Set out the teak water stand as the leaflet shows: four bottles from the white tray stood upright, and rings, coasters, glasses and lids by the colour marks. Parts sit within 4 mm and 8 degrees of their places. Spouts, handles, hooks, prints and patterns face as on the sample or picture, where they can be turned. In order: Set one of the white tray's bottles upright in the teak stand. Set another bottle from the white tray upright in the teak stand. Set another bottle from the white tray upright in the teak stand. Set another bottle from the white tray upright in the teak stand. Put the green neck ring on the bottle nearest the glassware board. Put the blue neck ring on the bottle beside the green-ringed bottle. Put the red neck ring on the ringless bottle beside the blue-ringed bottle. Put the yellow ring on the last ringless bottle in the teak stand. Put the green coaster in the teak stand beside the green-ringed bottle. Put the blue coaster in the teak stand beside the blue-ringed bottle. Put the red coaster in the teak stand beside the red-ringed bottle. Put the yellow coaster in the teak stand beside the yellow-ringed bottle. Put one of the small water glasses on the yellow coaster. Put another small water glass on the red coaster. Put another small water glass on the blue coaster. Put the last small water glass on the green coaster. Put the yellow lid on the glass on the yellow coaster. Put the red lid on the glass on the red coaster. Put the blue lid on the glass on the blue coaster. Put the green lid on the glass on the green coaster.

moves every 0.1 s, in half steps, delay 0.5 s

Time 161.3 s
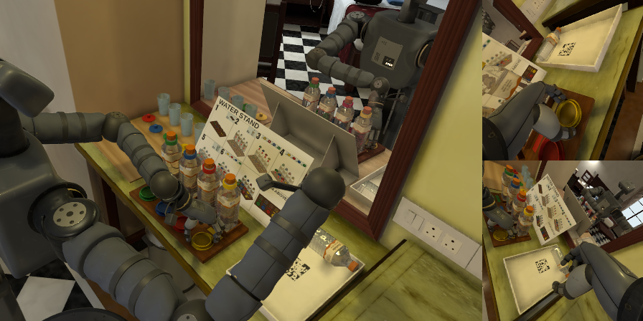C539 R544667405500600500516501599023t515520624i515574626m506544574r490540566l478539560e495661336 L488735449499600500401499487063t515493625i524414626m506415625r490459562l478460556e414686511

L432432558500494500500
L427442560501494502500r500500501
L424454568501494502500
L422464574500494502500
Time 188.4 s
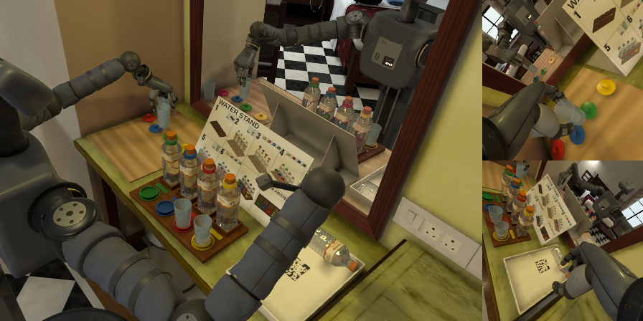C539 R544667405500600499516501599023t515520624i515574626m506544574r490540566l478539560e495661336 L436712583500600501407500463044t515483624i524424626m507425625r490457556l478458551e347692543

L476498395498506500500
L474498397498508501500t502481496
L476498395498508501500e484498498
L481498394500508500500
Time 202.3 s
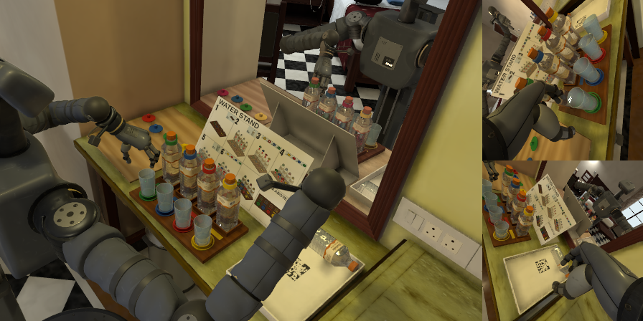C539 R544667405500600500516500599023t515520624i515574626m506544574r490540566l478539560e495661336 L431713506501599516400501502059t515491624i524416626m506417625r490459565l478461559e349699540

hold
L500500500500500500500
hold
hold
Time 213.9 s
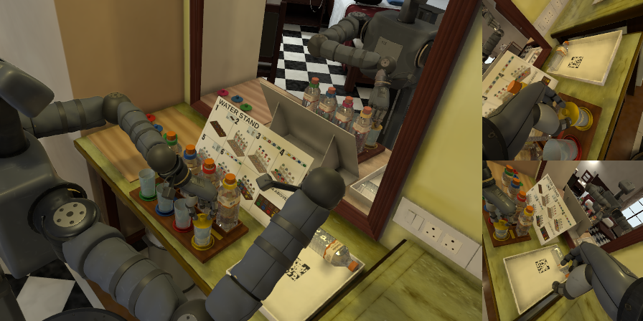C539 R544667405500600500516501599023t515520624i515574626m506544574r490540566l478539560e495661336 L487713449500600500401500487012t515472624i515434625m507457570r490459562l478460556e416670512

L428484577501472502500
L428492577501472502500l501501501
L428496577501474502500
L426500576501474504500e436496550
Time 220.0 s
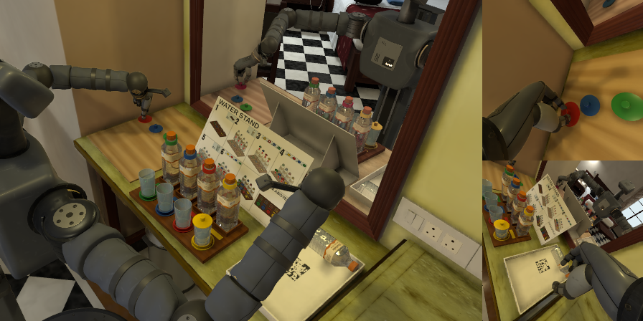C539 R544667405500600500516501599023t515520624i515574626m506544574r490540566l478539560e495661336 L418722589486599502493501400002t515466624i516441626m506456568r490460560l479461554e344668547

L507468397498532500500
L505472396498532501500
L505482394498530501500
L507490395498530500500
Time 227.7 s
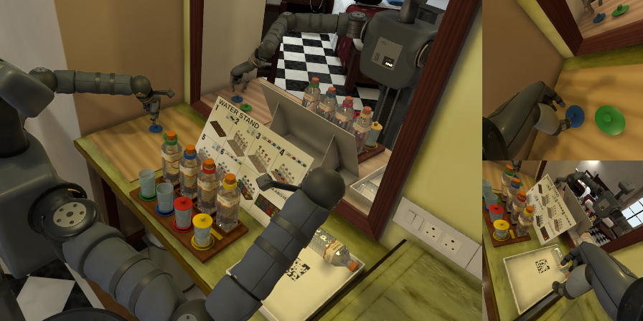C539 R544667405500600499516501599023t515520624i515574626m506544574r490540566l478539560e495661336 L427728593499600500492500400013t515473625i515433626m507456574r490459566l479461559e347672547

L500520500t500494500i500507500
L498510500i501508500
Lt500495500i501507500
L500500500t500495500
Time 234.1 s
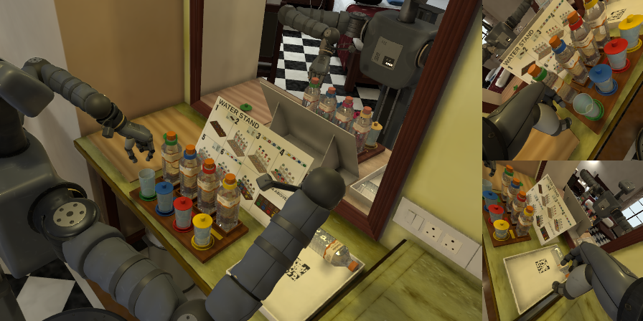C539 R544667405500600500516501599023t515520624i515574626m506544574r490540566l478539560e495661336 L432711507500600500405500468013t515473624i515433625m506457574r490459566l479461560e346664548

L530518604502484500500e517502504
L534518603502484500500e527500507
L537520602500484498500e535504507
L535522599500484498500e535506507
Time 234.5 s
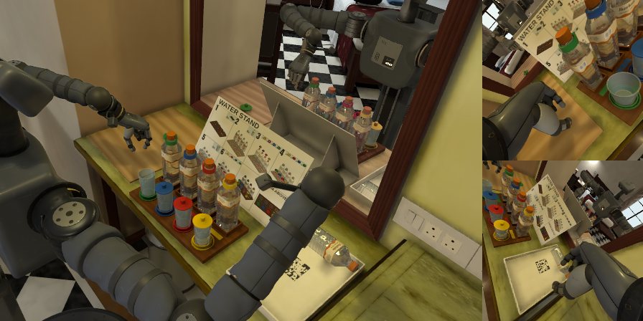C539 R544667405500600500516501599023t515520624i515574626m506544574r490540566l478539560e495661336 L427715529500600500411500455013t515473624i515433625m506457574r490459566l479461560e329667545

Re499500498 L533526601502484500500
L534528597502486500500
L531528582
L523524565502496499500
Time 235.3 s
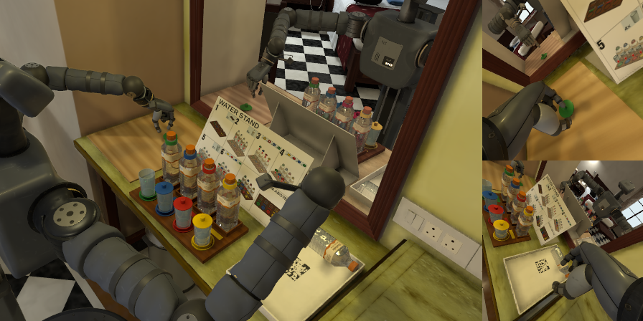C539 R544667405500600499516501599023t515520624i515574626m506544574r490540566l478539560e495661336 L441725573499600499423499436013t515473624i515433625m506457574r490459566l479461560e341669547

hold
hold
L498516500
L498530500
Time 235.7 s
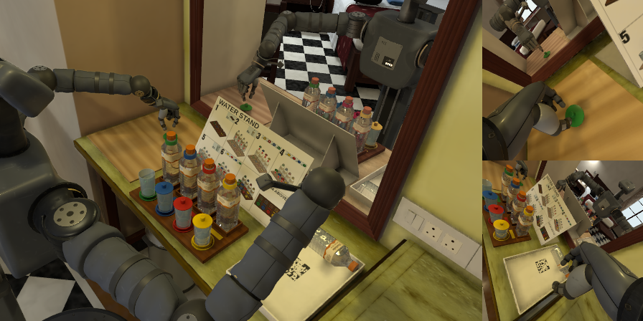C539 R544667405500600499516501599023t515520624i515574626m506544574r490540566l478539560e495661336 L443728581499600500424500435013t515473624i515433625m506457574r490459566l479461560e346671547

L500536500
L502530500t500496500i500503500
L500520500t500495500i500504500
L500508500t500495500
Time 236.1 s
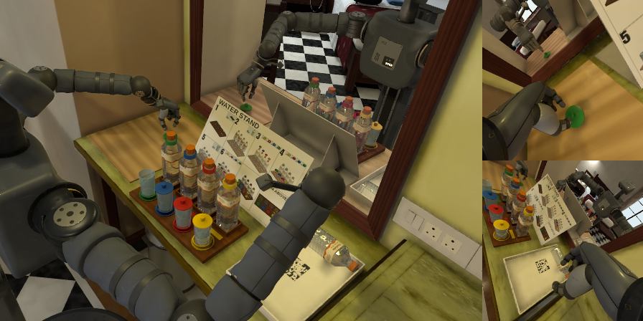C539 R544667405500600499516501599023t515520624i515574626m506544574r490540566l478539560e495661336 L444728581500600501424500435013t515473624i515433625m506457574r490459566l479461560e347671547

L500502500t500495500i500504500
Lt500496500i500504500
Lt500496500i500504500
Lt500499500i500501500
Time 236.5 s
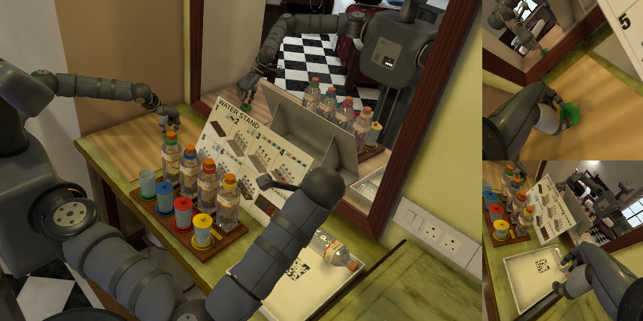C539 R544667405500600499516501599023t515520624i515574626m506544574r490540566l478539560e495661336 L444736581499600501424500435010t515471624i515435625m506457574r490459566l479461560e347674547

L499498498t501495498i501504498m500500499r500500499l500500499
L498488491498502500500t501493498i501507498m500500497r500500497l500500497
L497476479500506500500t501493498
L492464449500512500500m500500497r500500497
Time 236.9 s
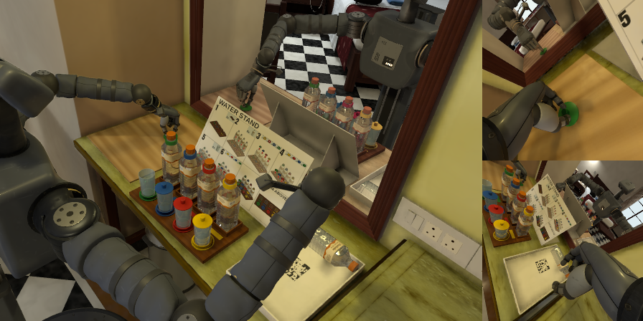C539 R544667405500600499516501599023t515520624i515574626m506544574r490540566l478539560e495661336 L444736581500600501424500435003t515466625i515439626m506457574r490459566l479461560e348675547

L487458421500518500500t500493498m500500497r500500497l501499498
L484454407500520500500m500500497l501499498
L483454403500520500500m500500497r500500497l501499498
L485454402498522501500t501493498m500500497l500500498e476480498
L485454402498522501500e480474499
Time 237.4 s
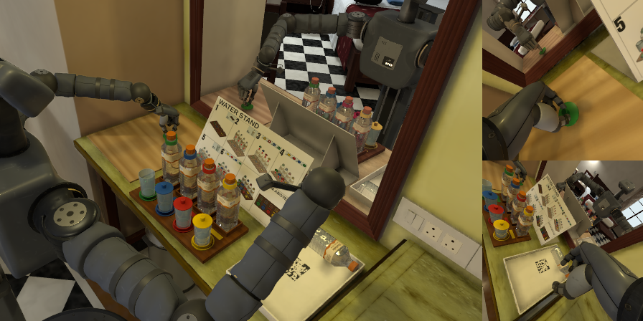C539 R544667405500600499516501599023t515520624i515574626m506544574r490540566l478539560e495661336 L443734579500600500423500436002t515465624i516440625m506457572r490459563l479461557e346674547

L483456401498522500500m500500497r500499498l500499498
L484458399500522502500
L486458400500522502500
L488462398498522500500
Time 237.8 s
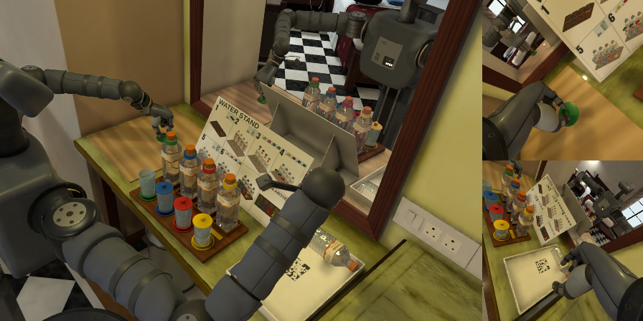C539 R544667405500600499516501599023t515520624i515574626m506544574r490540566l478539560e495661336 L440724560500600501415501448002t515465624i516440625m507456569r490459560l479460555e339671547

L488470396498522500500
L489476394500520502500
L493488393500520502500e538484505
L501498395498518500500
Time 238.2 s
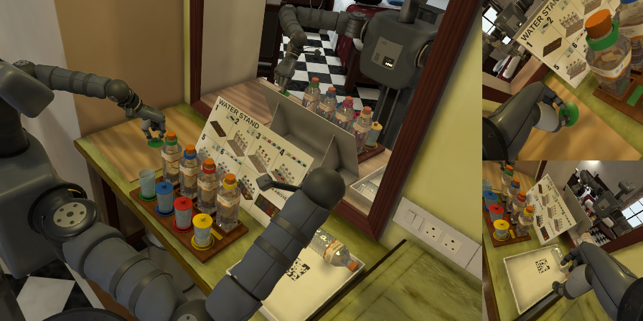C539 R544667405500600499516501599023t515520624i515574626m506544574r490540566l478539560e495661336 L437715539500600501407500462002t515465624i516440625m507456565r490459558l479459553e335666546

L513506413498512500500
L522510435
L521508464498502501500
L516506485
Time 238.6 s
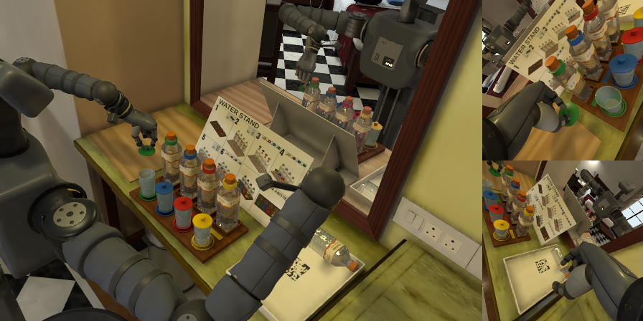C539 R544667405500600499516501599023t515520624i515574626m506544574r490540566l478539560e495661336 L434708516500600501403500477002t515465624i516440625m507456565r490459558l479459552e338664547

L507502496
hold
hold
hold
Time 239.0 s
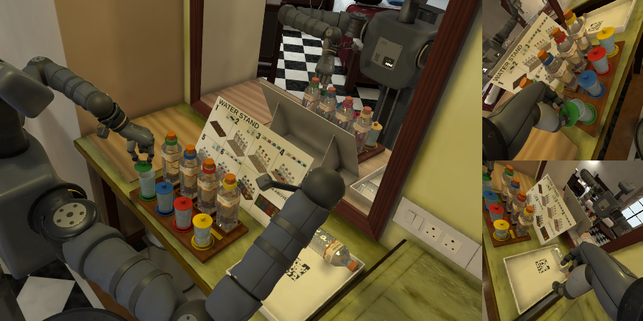C539 R544667405500600499516501599023t515520624i515574626m506544574r490540566l478539560e495661336 L436709498500600501401500486002t515465624i516440625m507456565r490459558l479459552e351663548

L500506500
L500514502
L500514502
L500512500t501495499i501505499m500499500r500499499
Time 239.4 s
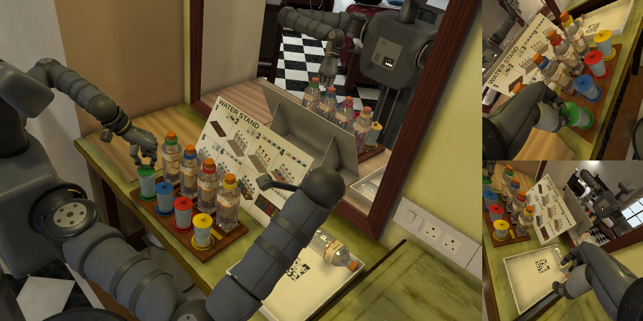C539 R544667405500600499516501599023t515520624i515574626m506544574r490540566l478539560e495661336 L438709495499600500401499486002t515465624i516440625m507456565r490459558l479459552e354663547

L500508500t500498500i500502500m500499500r500499500
L500506500t500501500i500499500m500501500r500501500
Lt500502500i500498500m500501500r500501500
Lt500503500i500497500
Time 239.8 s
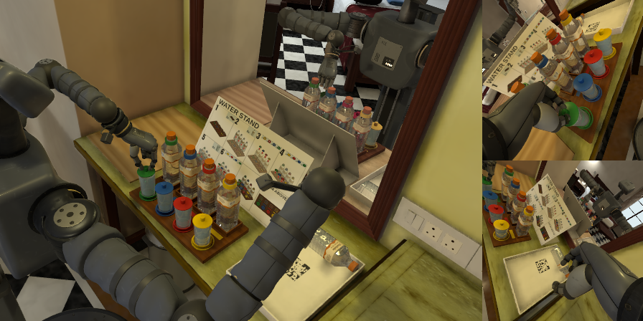C539 R544667405500600500516501599023t515520624i515574626m506544574r490540566l478539560e495661336 L439711496499600500401499487002t515465624i516440625m507456565r490459558l479459552e354664547

Lt500504500i499496500
Lt500505500m500500504r500500502l500501503
Lm500500505r499499504l500501504
Li500499500m500500504r500501506l500501503
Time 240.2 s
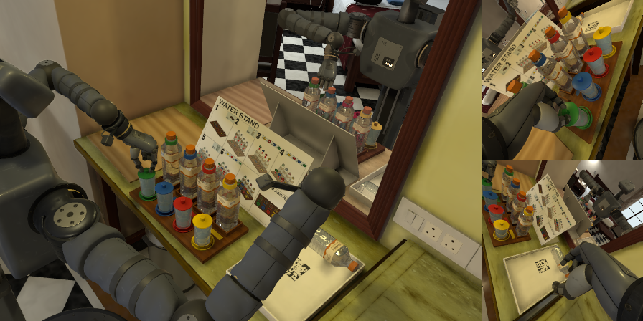C539 R544667405500600499516501599023t515520624i515574626m506544574r490540566l478539560e495661336 L439713496499600500401499487004t515466625i515439626m507456565r490459558l479459552e354666547

L500498500
L500484500m499500502r500502503l500500502
L500472500t500503500i500498500r500500502
L499472498t500504500i500497500m500500502r500500502
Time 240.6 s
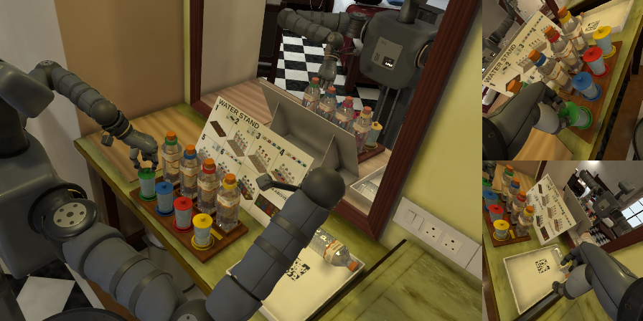C539 R544667405500600499516501599023t515520624i515574626m506544574r490540566l478539560e495661336 L439713496499600500401499486010t515471625i515435626m507457567r491459559l479460554e354666547

L495482495m500500502l500500502
L493490494t501505500i500495500m500500502
L495494495t501502500i500498500m500500502l501501502
L496494493t501506500i500494500m500499502
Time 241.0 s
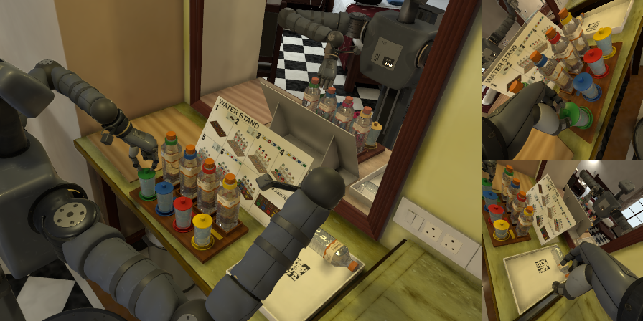C539 R544667405500600499516501599023t515520624i515574626m506544574r490540566l478539560e495661336 L439711496499600500401499486012t515472624i515434626m506457570r490460564l478460557e354665547

L494496492t500502500i500498500
L494496492t500508500i500492500m500500501
L494496492t500502500i500498500
L494496492t500509500i500492500
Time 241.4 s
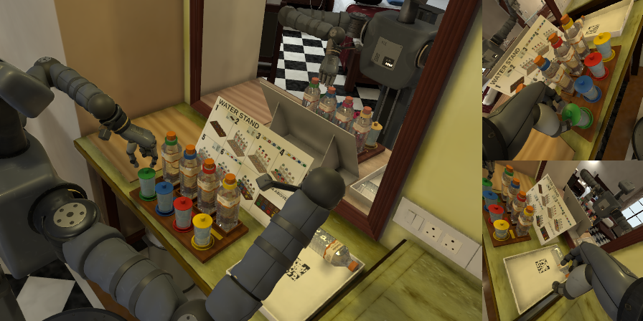C539 R544667405500600499516501599023t515520624i515574626m506544574r490540566l478539560e495661336 L438707495499600500401499486019t515477625i515429626m506457573r490460566l478460559e354663547

L494496492t500502500i500498500
L494494492t500509500i500491500
L493494494t500502500i500498500
L495496495t500507500i500493500
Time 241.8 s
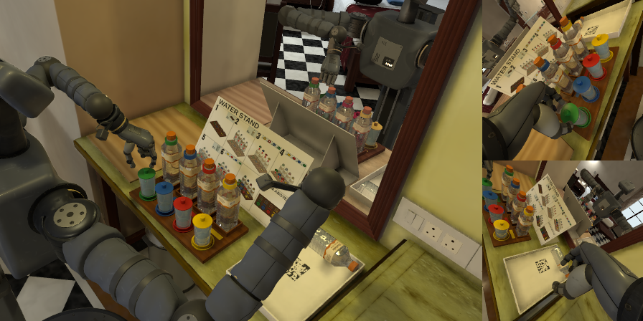C539 R544667405500600499516501599023t515520624i515574626m506544574r490540566l478539560e495661336 L437706493500600500401499486027t515482625i515424626m506456574r490460566l479461560e355662547

L497498495
hold
hold
hold
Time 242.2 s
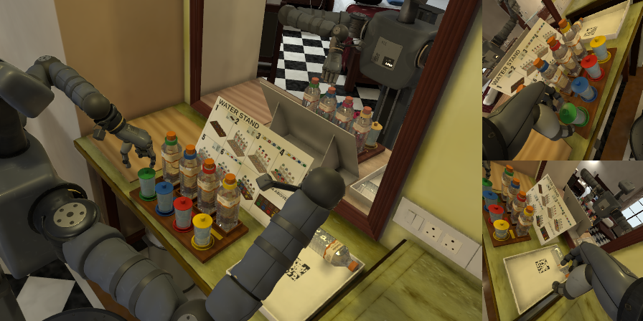C539 R544667405500600499516501599023t515520624i515574626m506544574r490540566l478539560e495661336 L435705492500600500401499487037t515489625i515417626m506457574r490460566l479461560e355661547

hold
Lt500502500i501497500m500500504
Lt500508500i503491500m499495522
Lt500514499i506486499m498471543
Lt500515498i506489499m498448544
Lt500511498i506491498m498448527
Lt500506499m503462508
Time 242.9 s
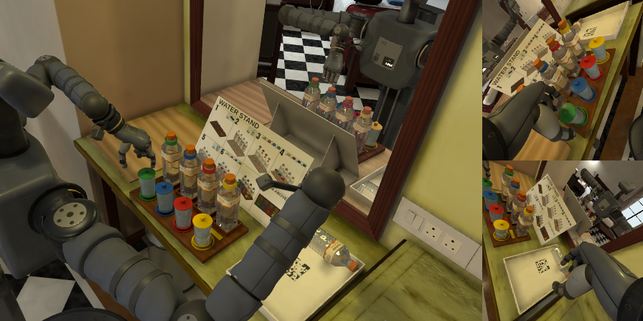C539 R544667405500600499516501599023t515520624i515574626m506544574r490540566l478539560e495661336 L435705491499600500401499486044t515494625i515412626m506457574r490460566l479461560e355661547

Lm502482501
Lm502492500
hold
Lt500499500i500502501
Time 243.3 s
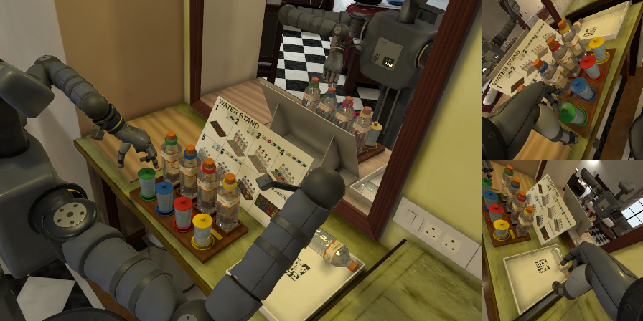C539 R544667405500600499516501599023t515520624i515574626m506544574r490540566l478539560e495661336 L435705491499600500401499487075t515506624i520399625m504433617r490460566l479461560e355661547

L500502502t500495502i500504502m500502501r500499499l500500499
L501502504t500497501i500505501m500503500r500499500l500500499
L503504505t500496501m500505500l499500500
L505504505t500495501i500502500l500500501
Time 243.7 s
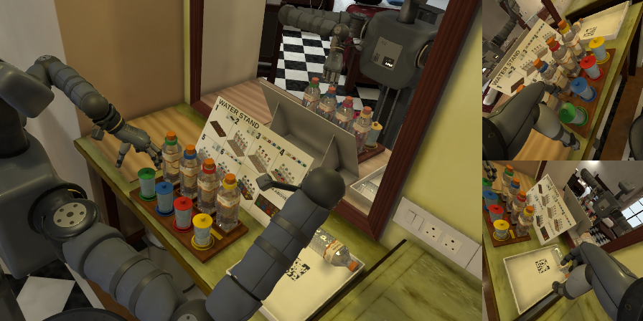C539 R544667405500600499516501599023t515520624i515574626m506544574r490540566l478539560e495661336 L435705491499600500401499487096t515512623i524394624m506394625r490460566l479461560e355661547

L505506505i500499499m500504500
L503506505t500495500i500501498m500504500
L503504505i500501498m500504500e498494500
L505504505t500497500i500504498m500504500
L505504505t500496500i500501499m500504500
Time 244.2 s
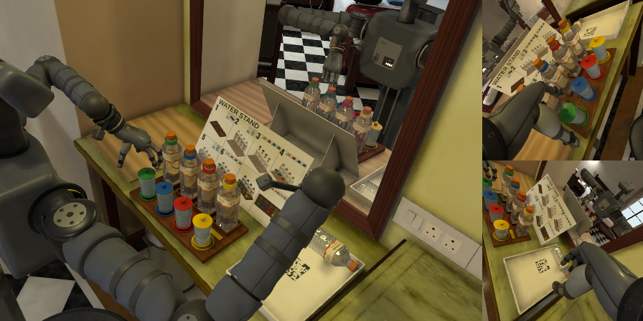C539 R544667405500600499516501599023t515520624i515574626m506544574r490540566l478539560e495661336 L435705491499600500401499487094t515509624i524402627m506397626r491459566l479461559e355661547

L505506505t500496500i500504500m500504500
L506508510i500505500m500505500
L507510512t500497500m500505500
L506508510t500496500m500505500
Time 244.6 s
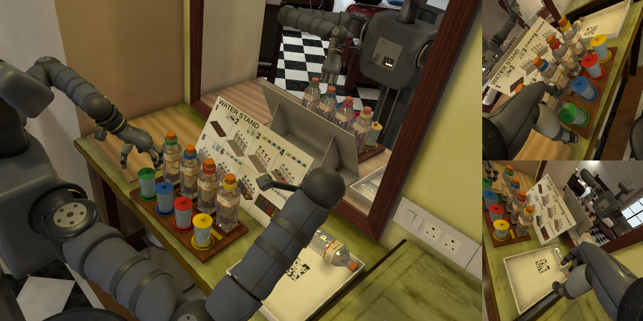C539 R544667405500600499516501599023t515520624i515574626m506544574r490540566l478539560e495661336 L436706493499600500401499487083t515502625i523406626m506402626r490459566l479461560e355662547

L504506507t500498500m500501500l500500499
L503504503t500494500i500504500m500502499r500500498l500500498
Lt499500500i500501500m501501500r500501500l500500499
Lt500495500i500502500m500504500r500500499l500500499
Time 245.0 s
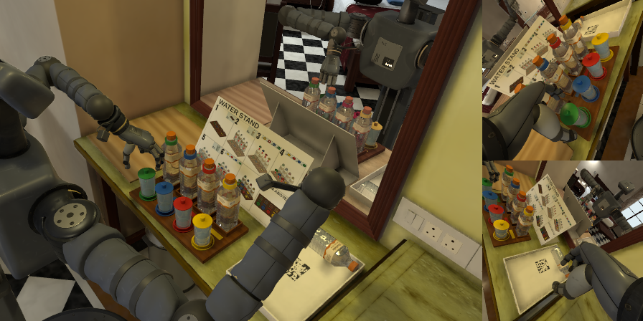C539 R544667405500600500516501599023t515520624i515574626m506544574r490540566l478539560e495662336 L437708494499600500401499487075t515498625i523410625m506407626r490459566l479461560e354662547

Lt500501500i500498500m500501500r500500501l500500501
L500500500
L500512500
L502526500
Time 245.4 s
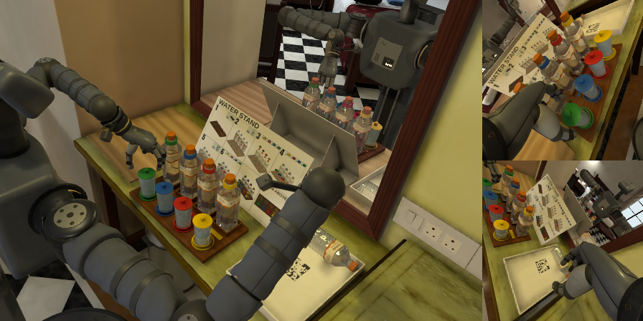C539 R544667405500600499516501599023t515520624i515574626m506544574r490540566l478539560e495662336 L438709496499600500401499487068t515495625i523413625m506411625r490459565l479461559e354663547

L502538500
L500544500
L500538500
L500528500t500497500i500504500m500504500
L500518500t500490500i500512500m500512500
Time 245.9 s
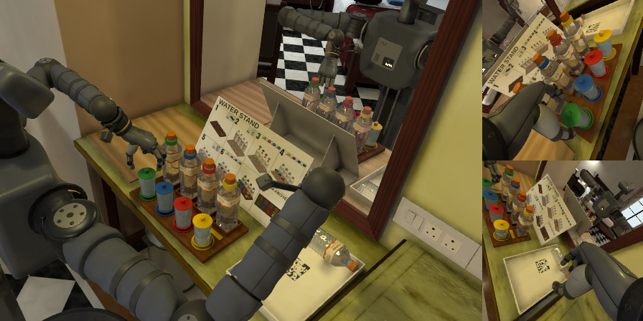C539 R544667405500600500516501599023t515520624i515574626m506544574r490540566l478539560e495662336 L438710495499600500401499486066t515493625i523413625m506413625r491460566l479461559e354664547

L500508500t500490500i500512500m500512500
Lt500490500i500505500m500505500
Lt500497500i500503500m500503500
Lt500500499
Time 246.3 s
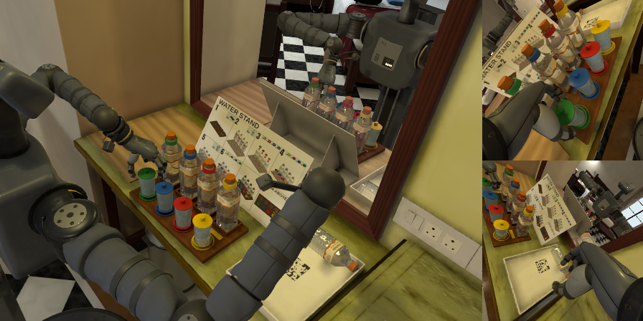C539 R544667405500600499516501599023t515520624i515574626m506544574r490540566l478539560e495662336 L439719496499600500401499487066t515494625i523413625m506413625r491460566l479461560e354669547

Lt500495499i500505499m500505499r500500498l500500498
Lt501489498i500506499m500506498r500500497l501500497
L500498502
L500494500t501487498i499506499m500507498r499500497l501499497
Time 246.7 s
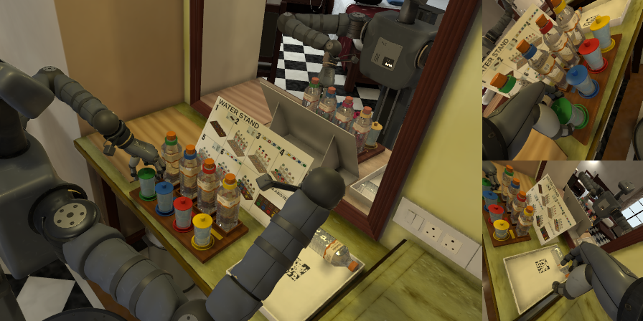C539 R544667405500600499516501599023t515520624i515574626m506544574r490540566l478539560e495662336 L439721496499600500401499487047t515484625i523423625m506422625r491460566l479461560e354671547

L500492500i499507499r499500497
L502494500m500508499l500500498
Lr500499497l500500498
L502498499
L502500499t500487498i500505499r500499497l500499498
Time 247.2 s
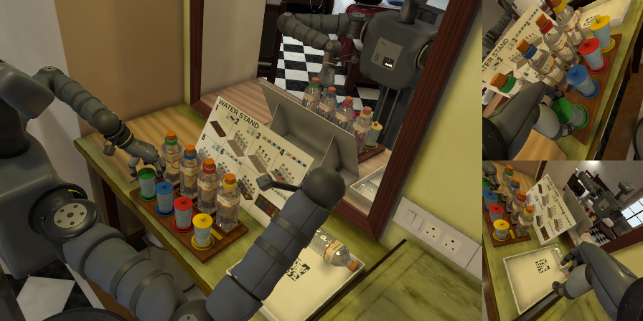C539 R544667405500600499516501599023t515520624i515574626m506544574r490540566l478539560e495662336 L439721496499600500401499486044t515484624i524425625m506424625r491460563l479461557e354671547

L500502500t500490499i500503500m500506499
L500504500t500497500i500501500m500502500r500501500l501500500
L500504500t500501500i500499500m500499500r500501502l500501501
L500504500502500500500t500502500i499498500m500498500r500500502
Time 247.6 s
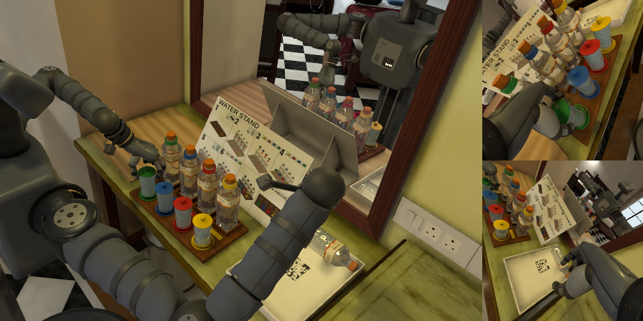C539 R544667405500600499516501599023t515520624i515574626m506544574r490540566l478539560e495662336 L439720496499600500401499486043t516484624i523427625m506424625r490459559l479460554e355670547

Lt500503500i499496500m500497500
Lt500504500i500496500m500496500
Lt499511500i500487500m500489500r500500502l501500502
L498500500t499508500r500499503l501501503
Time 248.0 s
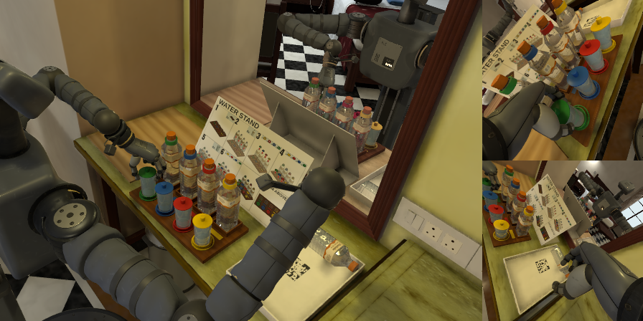C539 R544667405500600500516501599023t515520624i515574626m506544574r490540566l478539560e495662336 L440721496500600500401500487044t516484624i524427625m506424626r490459558l479460553e355670547

Lr500500504
Li500497500l501501503
Lt500498500i500501500m500500499r500501504l500500503
L499500504t500493500i500503500m500503499r500501502
